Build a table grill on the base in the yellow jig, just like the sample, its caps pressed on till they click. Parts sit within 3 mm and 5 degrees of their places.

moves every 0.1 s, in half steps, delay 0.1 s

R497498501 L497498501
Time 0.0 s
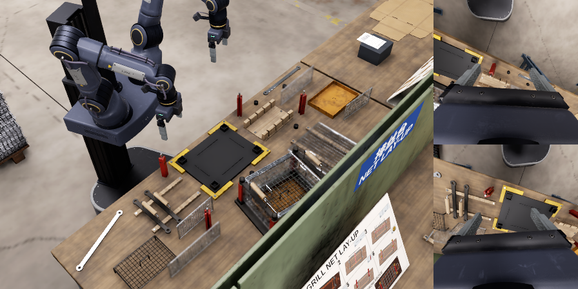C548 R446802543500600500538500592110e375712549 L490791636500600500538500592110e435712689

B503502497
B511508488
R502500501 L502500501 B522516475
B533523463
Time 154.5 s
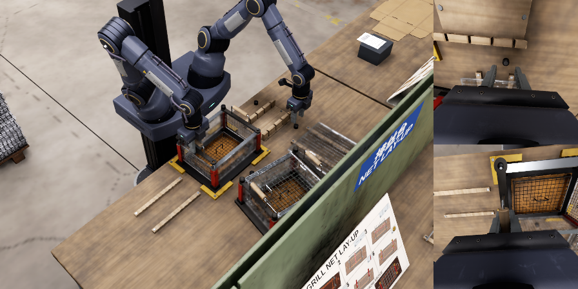C548 R467818530500600499569500573016e411712559 L568844591500600500570500572040e528728627

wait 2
R497500501 L497498501
R498500499
L498498499
hold
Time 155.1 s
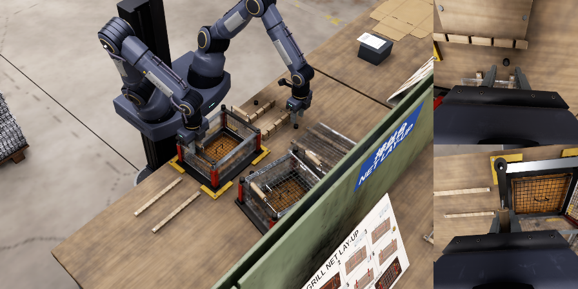C548 R467819530500600499569500573016e411712559 L568844591500600500570500572040e528728627

hold
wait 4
R499500502
R499502502501502498500
R499508502
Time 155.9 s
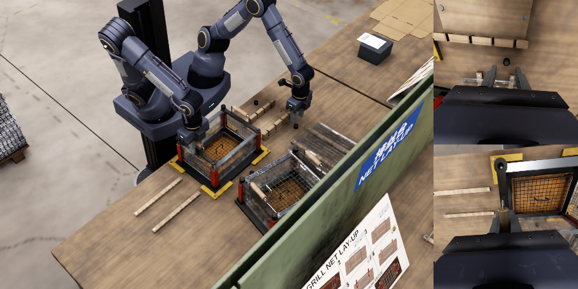C548 R467819530500600500569500572016e411712558 L568844591500600500570500572040e528728627

R497512503
R499514502
R499514502
R499514502
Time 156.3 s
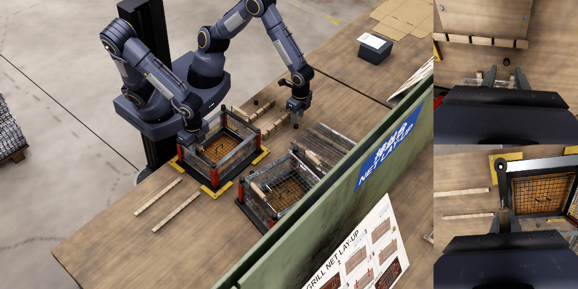C548 R467822530501600500569500572016e413713557 L568844591500600500570500572040e528728627

R499510502
hold
hold
hold
R499500502 L498510504
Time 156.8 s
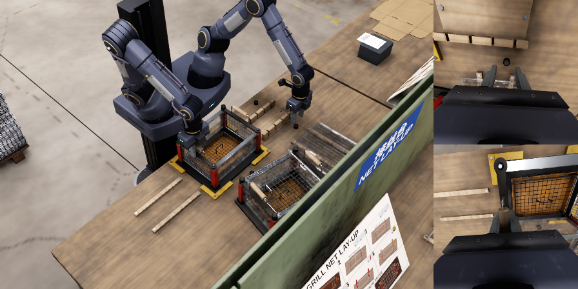C548 R467824530501600500570500572016e414713557 L568844591500600500570500572040e528728627

L500524504
R499502502 L500542504
R499502502 L501552503
L499546502
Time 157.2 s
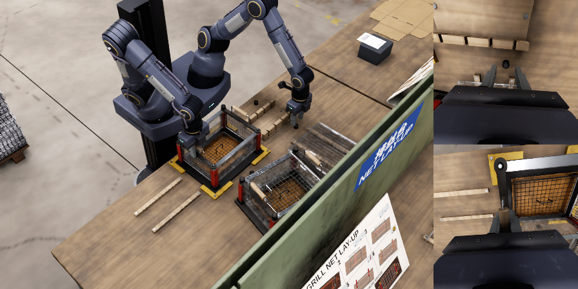C548 R467824530500600500569500572016e415713556 L568851592500600500569500572040e531732624

L499528502
L499510502
hold
hold
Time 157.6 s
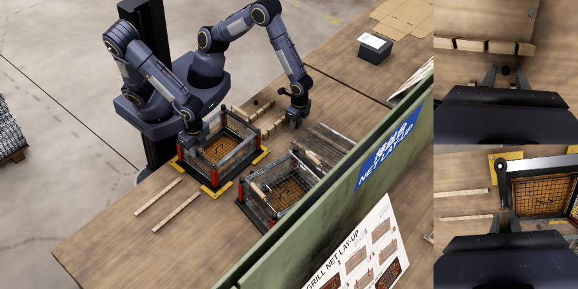C548 R467824530500600500569500572016e415713557 L568856592500600500569500572040e533734623

R497502501500500500515 L497498501500502500460
hold
L499500502500500500500
hold
hold
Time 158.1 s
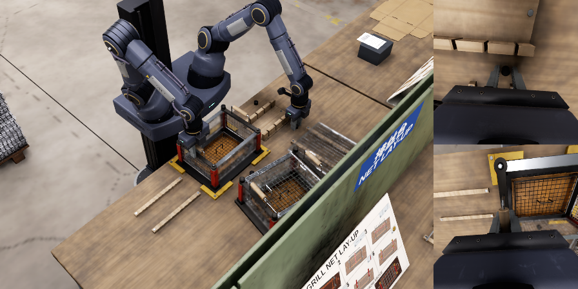C548 R467824530500600500569500572016e415713556 L568856592500600500570500571019e533734623

R499500502
hold
hold
R499486502 L497486501
R499470502 L496470498
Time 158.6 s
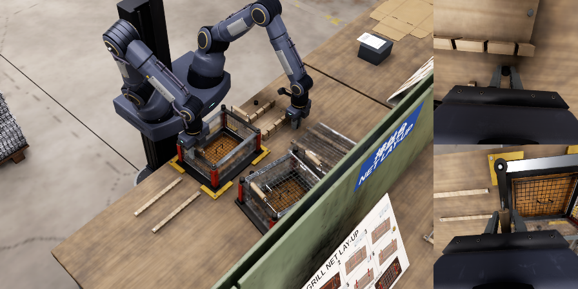C548 R467825530500600500569500572031e415713557 L568856592500600500570500572018e533734623

R498446504 L488450493
R500428504 L477436486
R505420513 L463424474
R513426527500502500520 L451422461
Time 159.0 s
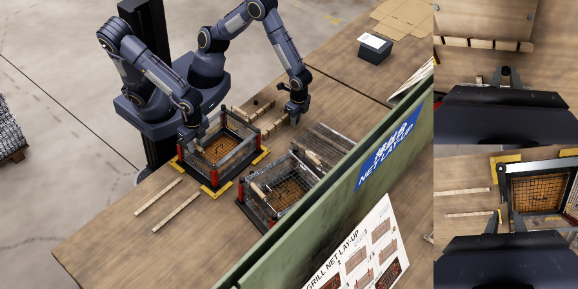C548 R467812531500600500569500572031e407711561 L565845589500600500570500572018e525726626

R523454544 L438430451
R531482556 L430436445
R527502550 L426442444e445478491
R520510536 L425444441
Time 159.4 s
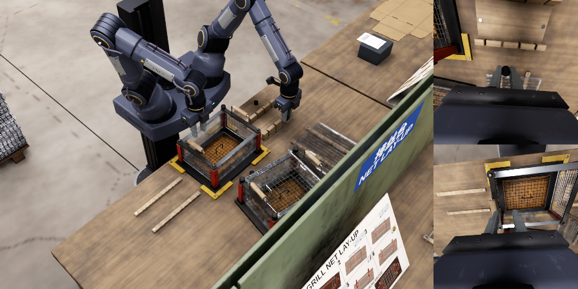C548 R473804540500600500570500571033e406711563 L551830578500600500570500572018e514720626

R509508519 L423446440
L422448442
L427452446
L436460450
